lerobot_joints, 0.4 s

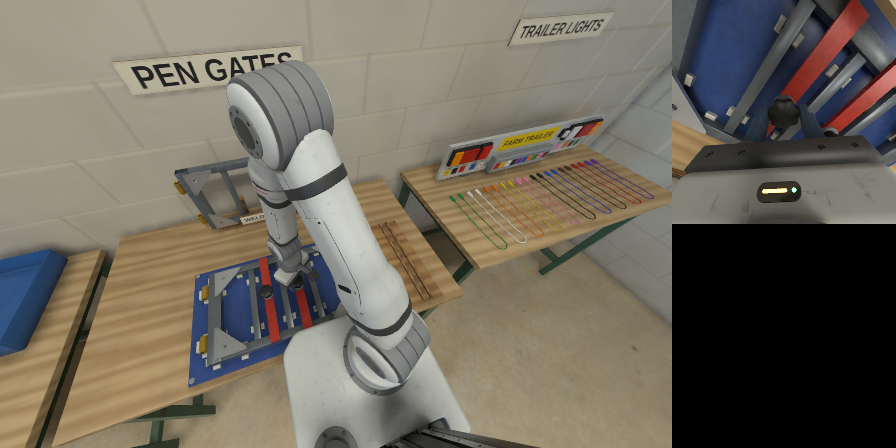R joints -28 29 142 0 9 166, 346 150 70, 0 0 -100, -66 75 0, 42. Torso joints 599. Base. Camera -4 126 776, 60 -20 -78, -31 -95 0
{"j1.pos": -27.6, "j2.pos": 28.9, "j3.pos": 141.8, "j4.pos": 0.1, "j5.pos": 9.5, "j6.pos": 165.9, "grip.pos": 38, "t1.pos": 598.5, "forward.pos": 0.0, "left.pos": 0.0, "turn_left.pos": 0.0}

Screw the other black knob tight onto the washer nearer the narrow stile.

{"j1.pos": -27.6, "j2.pos": 28.8, "j3.pos": 141.7, "j4.pos": -0.1, "j5.pos": 9.6, "j6.pos": 159.6, "grip.pos": 51, "t1.pos": 598.5, "forward.pos": -0.1, "left.pos": 0.0, "turn_left.pos": 0.0}
